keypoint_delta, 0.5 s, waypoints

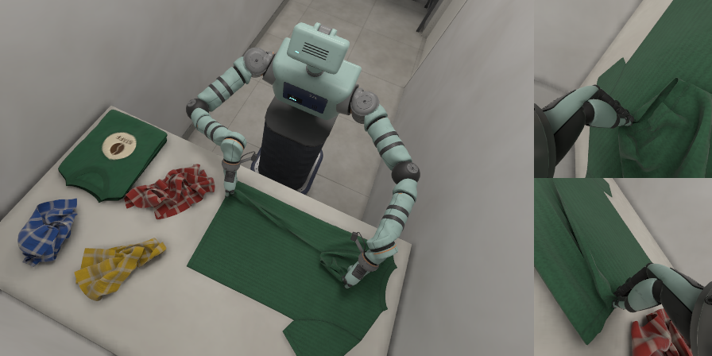R -32 1041 457, 0 100 0, -17 0 -99, 0, tips 11 31 105, 18 41 105, 3 44 106. L 373 1035 145, 0 100 0, 57 0 82, 0, tips 11 -38 105, 18 -37 104, 3 -43 108. Base. Camera 1898, 9 89 45, 99 -10 0

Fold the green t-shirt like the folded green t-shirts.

R511491526t507540476i497476485m501485491 L513489527t507461476i497522486m502519489
